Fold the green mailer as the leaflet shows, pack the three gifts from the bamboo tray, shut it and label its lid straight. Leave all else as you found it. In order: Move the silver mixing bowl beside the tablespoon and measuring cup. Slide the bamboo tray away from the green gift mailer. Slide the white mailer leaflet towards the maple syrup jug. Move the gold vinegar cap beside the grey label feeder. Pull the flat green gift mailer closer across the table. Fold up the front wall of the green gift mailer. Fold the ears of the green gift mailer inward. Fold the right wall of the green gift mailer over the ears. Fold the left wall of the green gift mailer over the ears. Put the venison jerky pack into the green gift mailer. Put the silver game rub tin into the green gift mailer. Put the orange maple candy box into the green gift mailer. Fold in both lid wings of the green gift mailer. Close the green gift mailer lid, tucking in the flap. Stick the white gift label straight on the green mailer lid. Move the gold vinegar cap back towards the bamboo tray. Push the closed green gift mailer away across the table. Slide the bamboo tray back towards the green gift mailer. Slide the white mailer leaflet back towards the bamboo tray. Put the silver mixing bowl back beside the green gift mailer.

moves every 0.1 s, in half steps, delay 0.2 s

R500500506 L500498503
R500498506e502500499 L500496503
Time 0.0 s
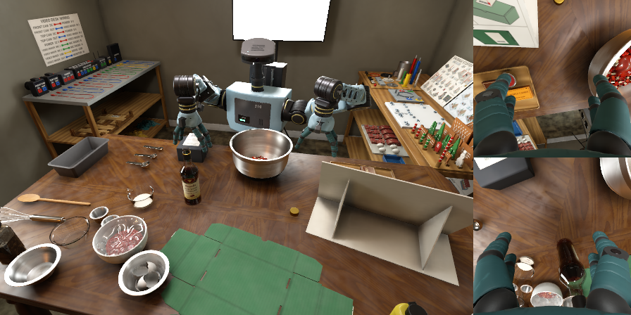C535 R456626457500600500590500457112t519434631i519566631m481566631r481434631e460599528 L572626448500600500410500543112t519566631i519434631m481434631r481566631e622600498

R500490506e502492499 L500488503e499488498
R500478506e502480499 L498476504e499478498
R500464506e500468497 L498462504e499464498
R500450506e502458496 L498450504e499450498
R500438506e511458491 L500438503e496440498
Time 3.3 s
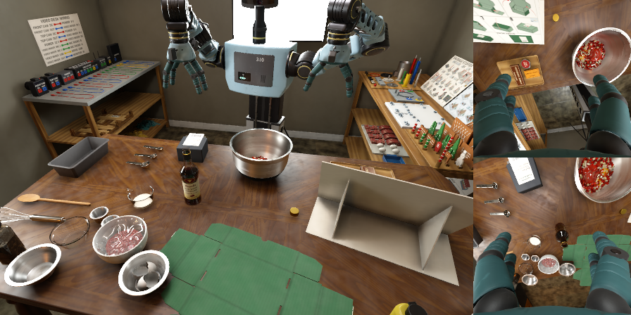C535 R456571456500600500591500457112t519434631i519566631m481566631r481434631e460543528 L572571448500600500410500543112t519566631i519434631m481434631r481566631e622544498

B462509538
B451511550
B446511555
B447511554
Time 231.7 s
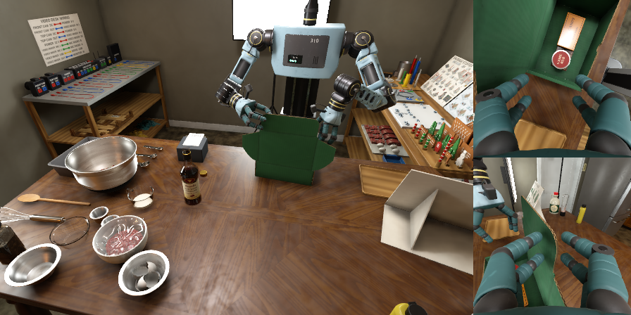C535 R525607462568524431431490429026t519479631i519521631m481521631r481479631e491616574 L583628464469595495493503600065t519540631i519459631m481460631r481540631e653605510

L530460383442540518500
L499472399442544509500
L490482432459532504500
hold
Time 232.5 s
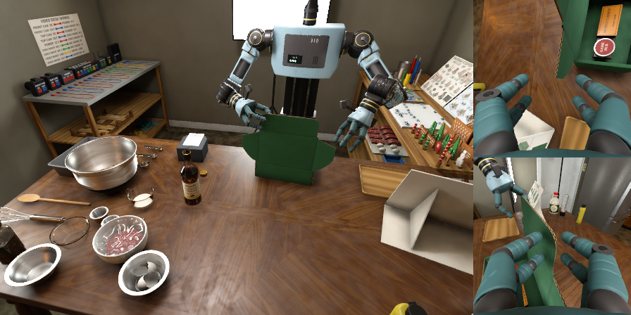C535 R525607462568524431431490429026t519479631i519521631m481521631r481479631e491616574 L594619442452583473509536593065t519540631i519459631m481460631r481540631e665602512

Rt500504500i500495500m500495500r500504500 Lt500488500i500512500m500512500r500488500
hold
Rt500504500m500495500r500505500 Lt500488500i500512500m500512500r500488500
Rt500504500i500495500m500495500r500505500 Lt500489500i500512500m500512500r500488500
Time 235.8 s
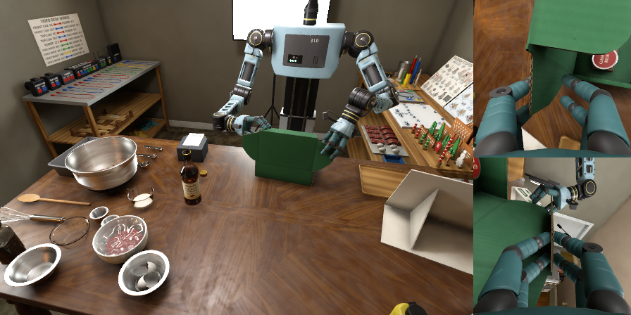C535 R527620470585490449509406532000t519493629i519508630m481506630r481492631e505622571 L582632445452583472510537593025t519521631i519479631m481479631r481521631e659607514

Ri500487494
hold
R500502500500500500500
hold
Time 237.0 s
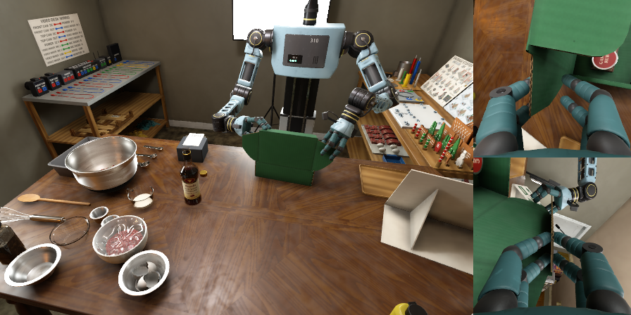C535 R527620470585490449510407536000t519493630i519507630m481506630r481492631e506622571 L582632446452583472510537593025t519521631i519479631m481479631r481521631e659607514

R501488504535500489500t500502499i500490495m500492496r500509495 Lt500494500i500504500m500505500r500496500
R501476507570500475500t500501500i500496499m500497499r500503499
R501464507596500459500t500499500i500501500m500501500r500499500 Lt500494500i500504500m500505500r500495500
R500460503603500445500t500497500i500503500m500503500r500497500 Lt500494500i500504500m500505500r500495500
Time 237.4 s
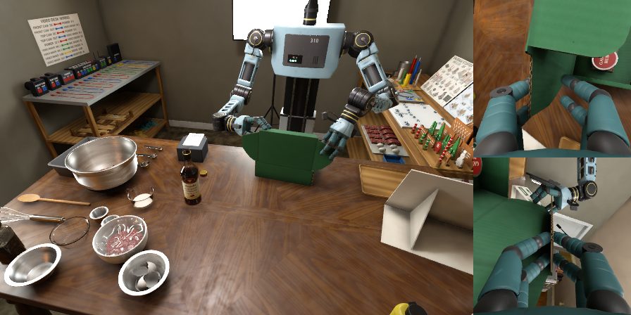C535 R527620470585492448508405529000t519492630i519507630m481507630r481492630e506622571 L581632446452583472510537593021t519518631i519481631m481481631r481519631e659607514

R500460497603506436500t500495500i500505500m500505500r500495500 Lt500494500i500504500m500505500r500496500
R493464495598510436500t500489501i500512500m500514500r500488500e478494514 Lt500494500i500504500m500505500r500496500
R463474505574508451500t500490501i500513500m500512500r500490500e469492516 Lt500494500i500504500m500499500r500496500
R430484520546508471500i500509500 Lt500494500i500504500r500496500
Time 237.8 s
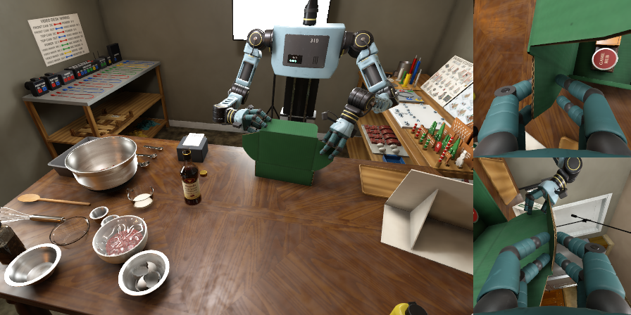C535 R527614470583498444482405477007t519489630i519512631m481511631r481488631e502622574 L581632446452583472510537593009t519511631i519485631m481486631r481514631e659607514

R408494525535514494500i500503500m500503500r500497500 Lt500499499i500504500r500496500
R407502523539522512500 Lt500501499i500499500r500495500
R422506513556534526500t500499500
R439508505572542536500 Li500499500r500495500
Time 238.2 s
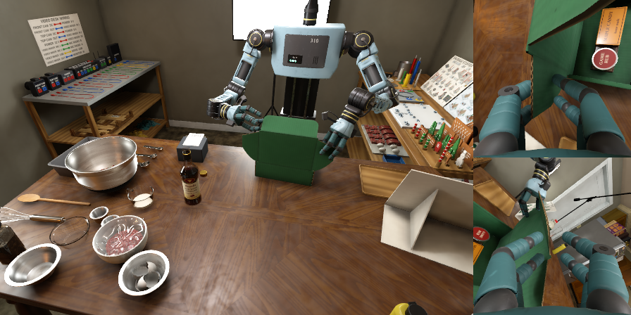C535 R517612472579502439466419452026t519480631i519522631m481521631r481480631e497621578 L581632446452583472510537593003t519507632i519488631m481485631r481510631e659607514

R451508497583550543500 Lt500498499i500504499m500504499r500498499
R455510493587554544500 Lt500495498i500509497m500509497r500494497
R457512489588556546500 Lt500492497i500513495m500513495r500491495
R458514488584556544500 Lt500492497i500512495m500512495r500490495
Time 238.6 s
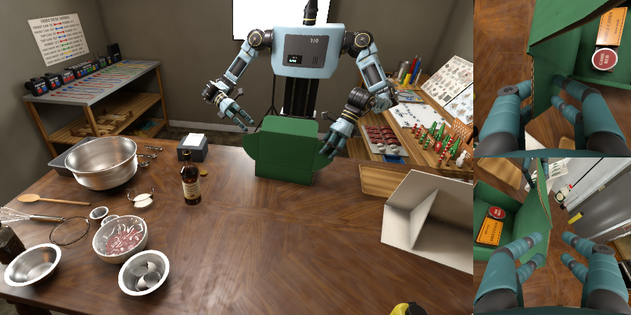C535 R507615472562540433468435431026t519479631i519521631m481521631r481479631e484614583 L581632446452583472510537593003t519508631i519488631m481486631r481506631e659607514

R476524487568546537500 Lm500510496
R501536486547534528500
R527548485527520517500
R544554487 Lt500493497
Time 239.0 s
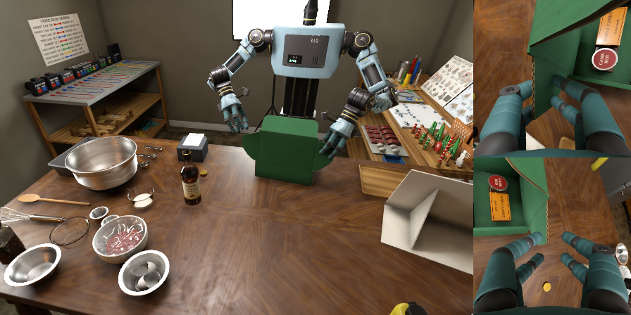C535 R502619470533577445459459418026t519479631i519521631m481521631r481479631e476604573 L581632446452583472510536593000t519506630i519490630m481488630r481504630e659607514

R552558487
R551556489
R540540492
hold
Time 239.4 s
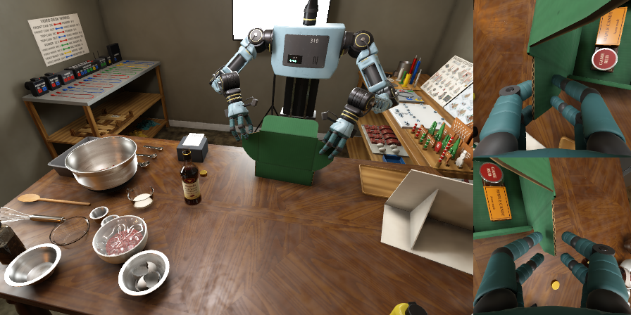C535 R507627468525583450456464418026t519479631i519521631m481521631r481479631e479604567 L581632446452583472510536593000t519506630i519490630m481488630r481504630e659607514

R511510501
hold
hold
hold
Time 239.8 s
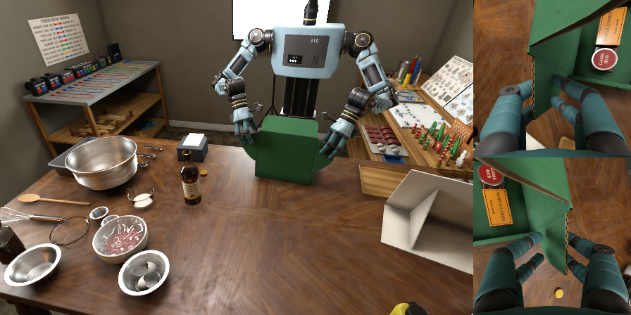C535 R511631467525583450456464418026t519479631i519521631m481521631r481479631e482606567 L581632446452583472510536593000t519506630i519490630m481488630r481504630e659607514

hold
hold
R501498502
R501496502
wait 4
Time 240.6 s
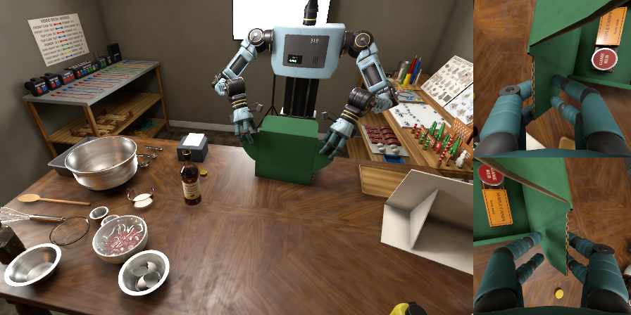C535 R511631467525583450456464418026t519479631i519521631m481521631r481479631e482606567 L581632446452583472510536593000t519506630i519490630m481488630r481504630e659607514

Rt500504500i500495500m500496500r500504500
hold
Rt500504500m500496500r500504500 Lr500492496
Rt500504500i500495500m500496500r500504500
Rt500504500i500495500m500496500r500504500
Rt500504500m500496500r500504500
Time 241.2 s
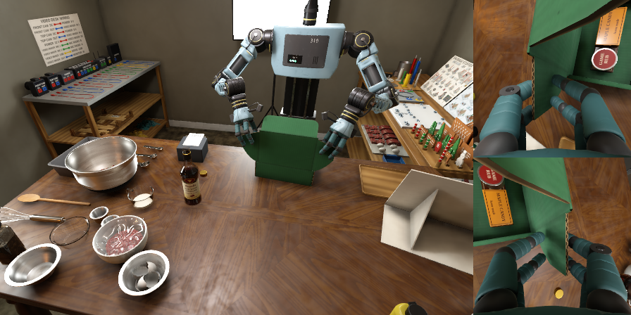C535 R511631467525583450456464418018t519483631i519517631m481517631r481483631e482606567 L581632446452583472510536593000t519506630i519490630m481488630r481504630e659607514

Rt500504500i500495500m500496500r500504500
Rt500504500i500495500m500496500r500504500
Rt500504500i500495500m500496500r500504500
Rt500504500i500495500m500496500r500504500
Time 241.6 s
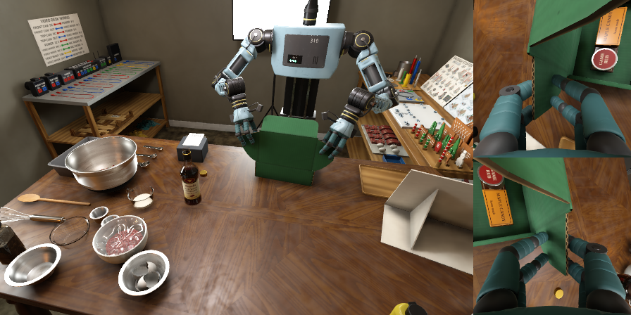C535 R511631467525583450456464418009t519487631i519512631m481513631r481487631e482606567 L581632446452583472510536593000t519506630i519490630m481488630r481504630e659607514

Rt500499500i500495500m500496500r500504500
Rt500499500i500501500m500498500r500504500
Rt500503499i500496498m500497499r500503499
Rt500507497i500491495m500492496r500508496
Rt500510496i500486493m500487494r500512494
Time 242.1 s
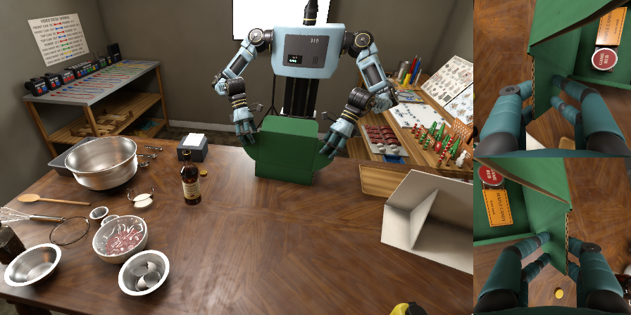C535 R511631467525583450456464418003t519489631i519509632m481509631r481491632e482606567 L581632446452583472510536593000t519506630i519490630m481488630r481504630e659607514

Rm500487494r500512494
R504498507503510497500 L501498507503490500500
R507498518510528494500t500507497 L501498517512472498500
R511498525518546490500 L502498527520454499500
R517498530521558485500i500487494 L501498533525444502500
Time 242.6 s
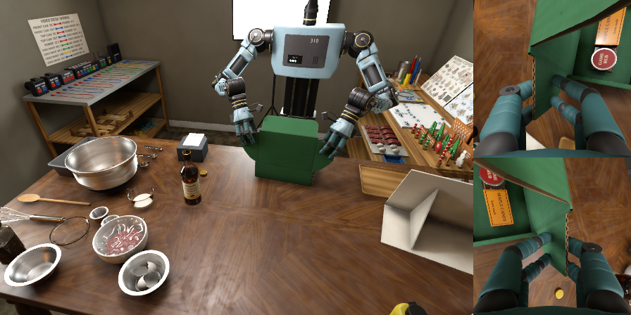C535 R511631467525583450456464418000t519492630i519508631m481508631r481492630e482606567 L581632446452583472509536593000t519506630i519490630m481488630r481504630e659607514

R520500530520562480500 L500500537526438507500
R524502532515562477500 L499502540525438511500t500492496i500511495r500494497e489520517
R526504533509562474500 L498504541523438518500e493524526
R528506534505562469500 L495506544522438523500
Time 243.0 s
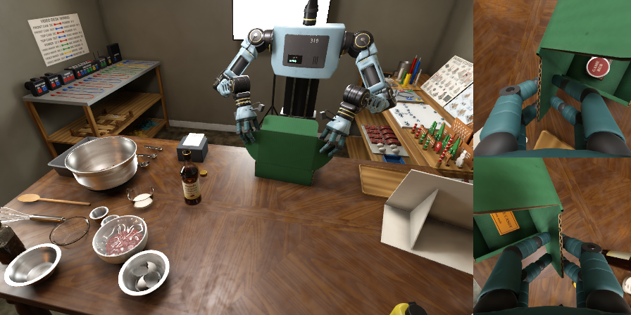C535 R513631471518587453434475429000t519491630i519506630m481508631r481493630e484608567 L582632450459586470485525596000t518506630i519491630m481488630r481504629e658609515

R531508531499562464500 L492508543520440530500
R533510530493560461500 L491510542517440536500
R533512527488558458500t500508497i500490496r500509496 L488512542514442541500
R533514524484556456500 L487514540512444545500
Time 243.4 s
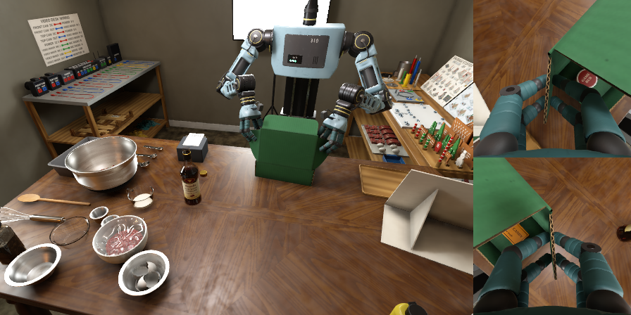C535 R516632475515586451412489454000t519491630i519506630m481508630r481493630e488613571 L581632455460586467453511587000t518506630i519491630m481489630r481503629e657613520

R534514521480552457500 L485516538507448549500
R531516518475546458500 L484518534504454549500
R529516515471542462500 L486518530499458548500
R529518515468538462500 L486520530494462549500m500507497r500493497
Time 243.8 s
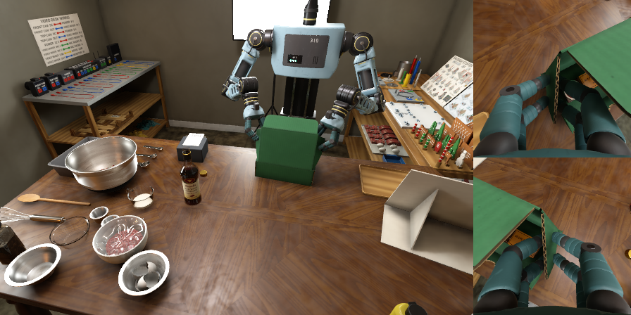C535 R521634479517579441402508482000t519492631i519506630m481507630r481493630e494619580 L580634461453579460428493569000t518506630i519491630m481489630r481504629e657620531

R524518513467530470500i500489495m500491496r500511495 L489522527489470543500
R519520516465520483500 L494524524481482534500
R513522518465510496500 L498524523475492523500m500506498r500491496
R511524519467504504500 L502526521470498514500
